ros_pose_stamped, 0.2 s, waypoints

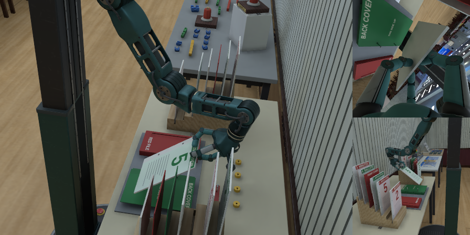R 375 -134 979, -82 1 -57, -57 -3 82, 20, tips 0 -4 147, 22 13 138, -22 13 138. Base. Camera 445 -1264 1900, -10 82 -57, 99 16 6
pose: {position: {x: 0.3749, y: -0.1341, z: 0.9793}, orientation: {x: 0.635, y: -0.619, z: -0.337, w: 0.317}}
gripper: {position: 0.0205}
thumb: {thumb_x: 0.0000, thumb_y: -0.0038, thumb_z: 0.1466}
index: {index_x: 0.0225, index_y: 0.0130, index_z: 0.1377}
middle: {middle_x: -0.0224, middle_y: 0.0129, middle_z: 0.1377}
base: {forward: 0.0000, left: 0.0000, turn_left: 0.000}

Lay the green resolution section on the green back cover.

pose: {position: {x: 0.3353, y: -0.1162, z: 0.9259}, orientation: {x: 0.624, y: -0.615, z: -0.338, w: 0.344}}
gripper: {position: 0.0212}
thumb: {thumb_x: 0.0000, thumb_y: 0.0125, thumb_z: 0.1343}
index: {index_x: 0.0188, index_y: 0.0116, index_z: 0.1359}
middle: {middle_x: -0.0186, middle_y: 0.0115, middle_z: 0.1357}
base: {forward: -0.0001, left: 0.0000, turn_left: 0.000}
